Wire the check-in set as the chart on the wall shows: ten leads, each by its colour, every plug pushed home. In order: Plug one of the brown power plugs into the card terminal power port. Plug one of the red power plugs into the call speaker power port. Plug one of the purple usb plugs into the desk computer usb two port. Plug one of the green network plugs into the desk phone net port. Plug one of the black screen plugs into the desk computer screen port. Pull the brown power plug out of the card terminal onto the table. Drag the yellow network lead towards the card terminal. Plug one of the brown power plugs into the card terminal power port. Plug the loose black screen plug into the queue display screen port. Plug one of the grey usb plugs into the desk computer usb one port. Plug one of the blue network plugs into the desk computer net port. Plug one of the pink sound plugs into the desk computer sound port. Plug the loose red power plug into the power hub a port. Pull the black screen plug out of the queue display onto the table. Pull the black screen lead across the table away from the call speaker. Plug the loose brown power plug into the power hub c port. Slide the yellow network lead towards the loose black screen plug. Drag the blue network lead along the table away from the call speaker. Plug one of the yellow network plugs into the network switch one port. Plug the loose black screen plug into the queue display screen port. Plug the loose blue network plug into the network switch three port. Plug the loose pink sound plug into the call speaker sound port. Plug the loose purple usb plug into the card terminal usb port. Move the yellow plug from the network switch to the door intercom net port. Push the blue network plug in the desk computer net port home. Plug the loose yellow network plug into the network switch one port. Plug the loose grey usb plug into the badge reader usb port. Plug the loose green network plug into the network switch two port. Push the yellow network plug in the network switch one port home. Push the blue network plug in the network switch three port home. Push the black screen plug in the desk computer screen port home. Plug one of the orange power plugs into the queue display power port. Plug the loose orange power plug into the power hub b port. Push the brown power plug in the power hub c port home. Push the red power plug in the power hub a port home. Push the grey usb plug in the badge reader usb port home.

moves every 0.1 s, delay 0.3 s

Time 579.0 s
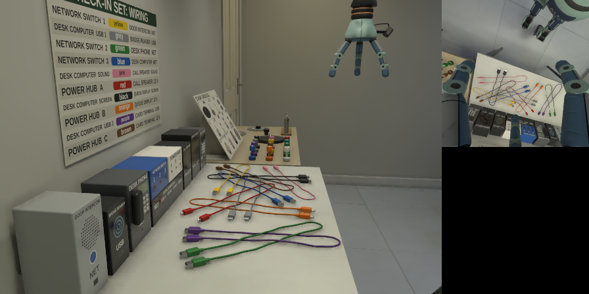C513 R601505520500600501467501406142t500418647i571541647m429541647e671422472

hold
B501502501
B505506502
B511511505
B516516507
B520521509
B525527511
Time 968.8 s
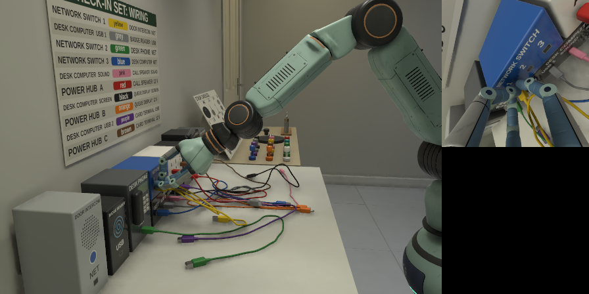C513 R462567455419559504558581496001t500503640i511503645m489499645e582479455

Rt500489504i506506502m494508502
Rt500488504i502502501m498503501
Rt500487504i499500500m500501500
R498499500t500486505
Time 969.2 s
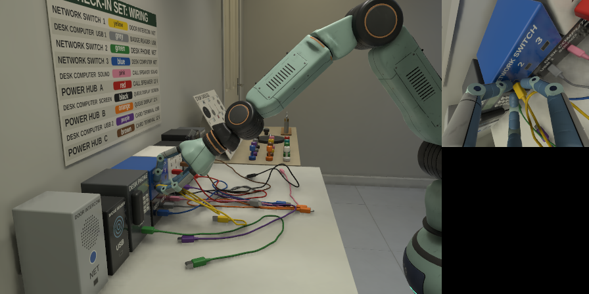C513 R463567454420560504559580495024t500485643i520511646m481510646e583479455

Rt500484506
R500498500t500484506
R502497500t500483506
R504496499t500483505
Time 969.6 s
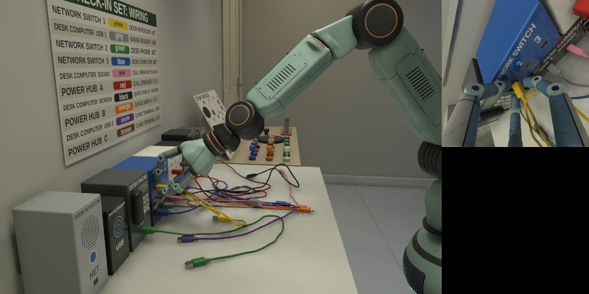C513 R463568454420560504560580495027t500483644i520512647m480512647e583478455

R507494499t500485504
R510490499t500488503
R512487498
R509491499t500502499
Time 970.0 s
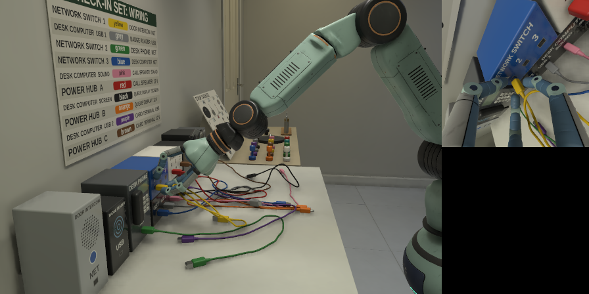C513 R466566453420560504559580495034t500472648i520512647m480512647e585477455

R504496500t500510498
Rt500511497
hold
hold
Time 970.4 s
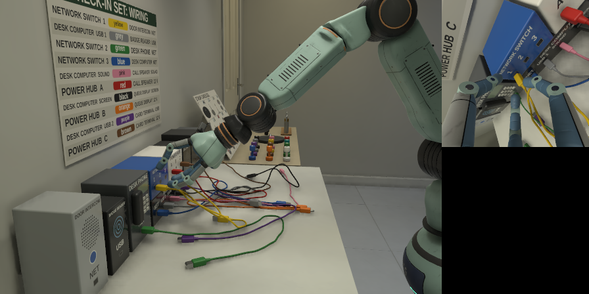C513 R469562453420559504559581496036t500470649i520512647m480512647e590474455

hold
hold
hold
hold
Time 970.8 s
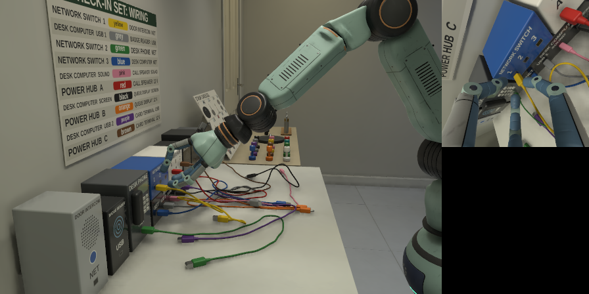C513 R469562453420559504559580496031t500477647i520512647m480512647e590474455

hold
R497505499500503501500t500502499i497498499m502499499
R495510499500507502500t500507497i491494496m509495496
R494512500501508502500t500503499i495497498m504497498
